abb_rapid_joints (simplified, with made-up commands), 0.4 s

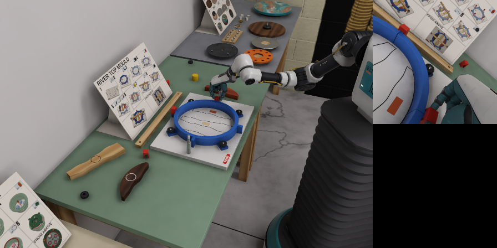R joints 8 37 105 13 -81 42, 466 -462 73, 1 -2 -100, 82 -58 2, 10, tips 14 30 124, 15 64 125, 7 45 62, -10 43 56, -22 42 51. Torso joints 371. Base. Camera 899 834 970, -17 -77 -61, -98 22 -1
MoveAbsJ [8.2,37.4,105.4,12.8,-81.4,42.3], v10, fine, tool0;
g_MoveTo 9.8;
Set_thumb [14.4,29.9,124.2];
Set_index [15.2,64.3,125.3];
Set_middle [6.6,45.2,62.5];
Set_ring [-10.5,42.8,56.1];
Set_little [-21.9,41.8,50.7];
Set_torso [371.2];
Set_base [0.0,0.0,0.0];

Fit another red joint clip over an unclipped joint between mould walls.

MoveAbsJ [9.2,39.8,107.2,16.5,-84.6,43.6], v40, fine, tool0;
g_MoveTo 18.8;
Set_thumb [15.4,23.4,124.2];
Set_index [15.2,69.8,125.3];
Set_middle [6.6,44.5,69.0];
Set_ring [-10.4,41.1,61.4];
Set_little [-21.4,39.5,56.1];
Set_base [-0.1,0.0,0.0];
